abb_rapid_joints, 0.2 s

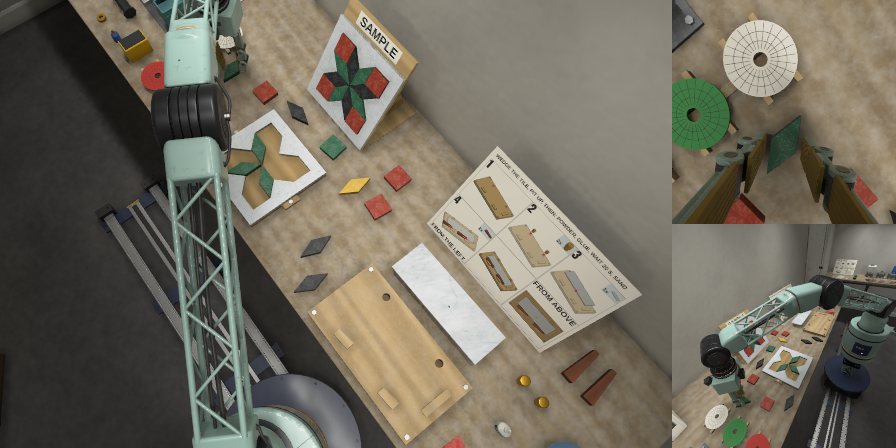R joints 31 66 42 0 72 16, 950 -551 41, 0 1 -100, -73 -68 0, 50. Torso joints 55. Base. Camera 23 -239 1272, 27 -19 -94, -61 -79 -1
MoveAbsJ [31.0,66.2,42.1,0.3,71.8,15.8], vmax, fine, tool0;
g_MoveTo 50.0;
Set_torso [54.9];
Set_base [0.0,0.0,0.0];

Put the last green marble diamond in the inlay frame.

MoveAbsJ [31.0,66.2,42.8,0.3,70.9,15.8], vmax, fine, tool0;
Set_base [0.1,0.1,0.0];
